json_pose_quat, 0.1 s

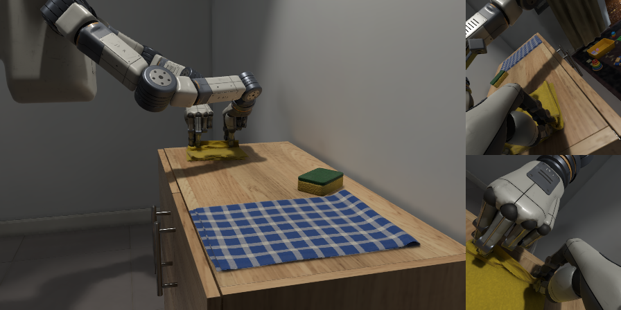R 476 -58 26, 0 17 -98, 1 98 17, 0, tips 15 37 125, 23 50 126, 6 50 125, -10 42 56, -22 42 51. L 367 -56 27, -2 -18 -98, 0 98 -18, 0, tips 14 -39 125, 24 -50 126, 6 -52 126, -11 -43 56, -22 -41 51. Camera 179 -1264 309, 24 94 -25, 97 -24 0
{"right": {"position": [0.476, -0.058, 0.026], "rotation": [0.001, -0.007, -0.996, -0.087], "gripper": 0.000, "thumb": [0.015, 0.037, 0.125], "index": [0.023, 0.050, 0.126], "middle": [0.006, 0.050, 0.125], "ring": [-0.010, 0.042, 0.056], "little": [-0.022, 0.042, 0.051]}, "left": {"position": [0.367, -0.056, 0.027], "rotation": [0.009, 0.000, -0.996, 0.089], "gripper": 0.000, "thumb": [0.014, -0.039, 0.125], "index": [0.024, -0.050, 0.126], "middle": [0.006, -0.052, 0.126], "ring": [-0.011, -0.043, 0.056], "little": [-0.022, -0.041, 0.051]}}

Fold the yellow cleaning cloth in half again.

{"right": {"position": [0.476, -0.060, 0.026], "rotation": [-0.001, -0.006, -0.994, -0.113], "thumb": [0.017, 0.055, 0.119], "index": [0.021, 0.041, 0.121], "middle": [0.005, 0.044, 0.121]}, "left": {"position": [0.366, -0.057, 0.027], "rotation": [0.010, 0.000, -0.994, 0.111], "thumb": [0.016, -0.057, 0.118], "index": [0.022, -0.043, 0.123], "middle": [0.005, -0.044, 0.122], "ring": [-0.011, -0.042, 0.056], "little": [-0.021, -0.041, 0.052]}}
